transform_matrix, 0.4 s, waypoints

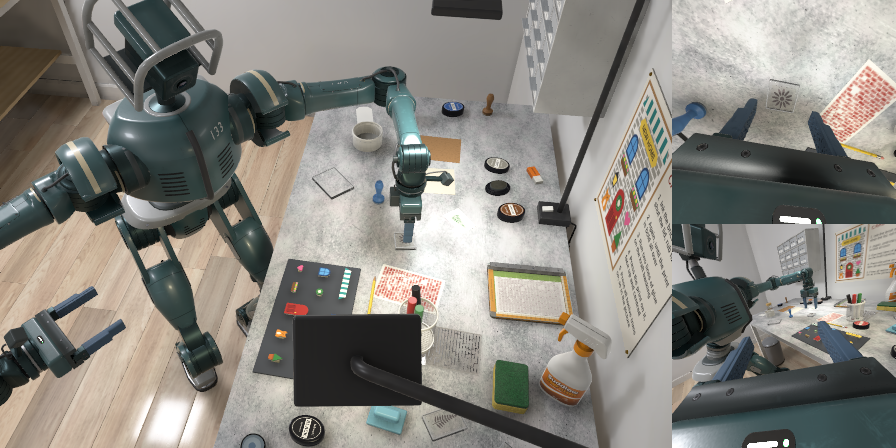R 365 -313 239, -13 99 0, 99 13 0, 90. L 428 366 69, 1 0 -100, 79 -62 1, 72. Base. Camera 1090 -317 1086, -55 40 -73, 60 80 -2
right matrix: 0.000 0.991 -0.133 0.365 -0.002 0.133 0.991 -0.313 1.000 0.001 0.002 0.239; gripper: 0.090
left matrix: 0.616 0.787 0.009 0.428 0.787 -0.616 0.001 0.366 0.006 0.007 -1.000 0.069; gripper: 0.072
base: 0.000 0.000 0.000

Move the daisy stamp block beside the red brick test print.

right matrix: 0.000 0.991 -0.133 0.365 -0.002 0.133 0.991 -0.313 1.000 0.000 0.002 0.239
left matrix: 0.587 0.810 0.007 0.426 0.810 -0.587 0.002 0.369 0.006 0.005 -1.000 0.069
